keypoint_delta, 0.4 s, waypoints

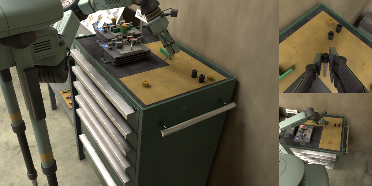R 160 443 979, 56 81 -13, -23 1 -97, 14. Base. Camera 545, 3 56 83, 100 -5 0

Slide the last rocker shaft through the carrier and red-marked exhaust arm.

R497490528413540493399540515 B500500500
